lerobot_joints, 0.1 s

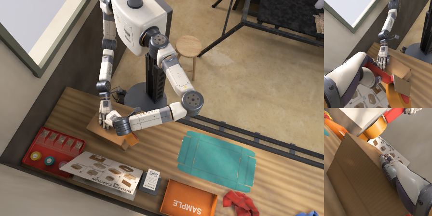R joints 13 -3 -51 79 28 -27 -21, 440 224 936, 22 41 -88, 44 76 47, 30, tips 49 106 74, 28 148 90, 4 154 101, -18 146 97, -40 124 84. L joints 91 82 -95 104 121 -73 -65, 426 360 1183, -6 6 -100, -13 99 6, 17, tips 9 -29 123, 17 -59 125, 3 -63 127, -12 -52 120, -27 -56 109. Torso joints 906. Base. Camera 510 734 2241, -28 -26 -92, -79 61 6
{"right_j1.pos": 13.3, "right_j2.pos": -3.4, "right_j3.pos": -51.3, "right_j4.pos": 78.8, "right_j5.pos": 28.1, "right_j6.pos": -26.6, "right_j7.pos": -21.3, "right_grip.pos": 31, "right_thumb_x.pos": 48.7, "right_thumb_y.pos": 105.8, "right_thumb_z.pos": 73.8, "right_index_x.pos": 27.9, "right_index_y.pos": 147.8, "right_index_z.pos": 90.2, "right_middle_x.pos": 4.4, "right_middle_y.pos": 154.1, "right_middle_z.pos": 101.0, "right_ring_x.pos": -17.5, "right_ring_y.pos": 145.7, "right_ring_z.pos": 97.0, "right_little_x.pos": -40.2, "right_little_y.pos": 123.7, "right_little_z.pos": 84.5, "left_j1.pos": 91.1, "left_j2.pos": 81.6, "left_j3.pos": -95.3, "left_j4.pos": 104.2, "left_j5.pos": 120.6, "left_j6.pos": -72.9, "left_j7.pos": -64.7, "left_grip.pos": 17, "left_thumb_x.pos": 8.6, "left_thumb_y.pos": -29.4, "left_thumb_z.pos": 123.3, "left_index_x.pos": 17.4, "left_index_y.pos": -59.0, "left_index_z.pos": 124.8, "left_middle_x.pos": 2.5, "left_middle_y.pos": -63.1, "left_middle_z.pos": 126.8, "left_ring_x.pos": -12.5, "left_ring_y.pos": -51.8, "left_ring_z.pos": 120.4, "left_little_x.pos": -27.3, "left_little_y.pos": -56.1, "left_little_z.pos": 109.0, "t1.pos": 906.0, "forward.pos": 0.0, "left.pos": 0.0, "turn_left.pos": 0.0}

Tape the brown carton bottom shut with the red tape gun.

{"right_j1.pos": 13.4, "right_j2.pos": -3.4, "right_j3.pos": -51.5, "right_j4.pos": 77.6, "right_j5.pos": 28.0, "right_j6.pos": -26.5, "right_j7.pos": -21.6, "right_grip.pos": 29, "right_thumb_x.pos": 48.6, "right_thumb_y.pos": 105.5, "right_thumb_z.pos": 74.2, "right_index_x.pos": 26.9, "right_index_y.pos": 145.8, "right_index_z.pos": 94.2, "right_middle_x.pos": 4.0, "right_middle_y.pos": 151.9, "right_middle_z.pos": 103.5, "right_ring_x.pos": -18.5, "right_ring_y.pos": 145.7, "right_ring_z.pos": 97.0, "right_little_x.pos": -40.2, "right_little_y.pos": 122.5, "right_little_z.pos": 85.0, "left_j1.pos": 90.9, "left_j2.pos": 81.5, "left_j3.pos": -95.1, "left_j4.pos": 103.7, "left_j5.pos": 121.9, "left_j6.pos": -72.5, "left_j7.pos": -65.8, "left_grip.pos": 1, "left_thumb_x.pos": 20.6, "left_thumb_y.pos": -69.5, "left_thumb_z.pos": 105.3, "left_index_x.pos": 19.6, "left_index_y.pos": -37.8, "left_index_z.pos": 115.7, "left_middle_x.pos": 4.4, "left_middle_y.pos": -45.0, "left_middle_z.pos": 117.4, "left_ring_x.pos": -12.0, "left_ring_y.pos": -50.4, "left_ring_z.pos": 119.5, "left_little_x.pos": -27.2, "left_little_y.pos": -56.1, "left_little_z.pos": 109.0, "t1.pos": 905.6, "forward.pos": 0.0, "left.pos": 0.1, "turn_left.pos": 0.0}
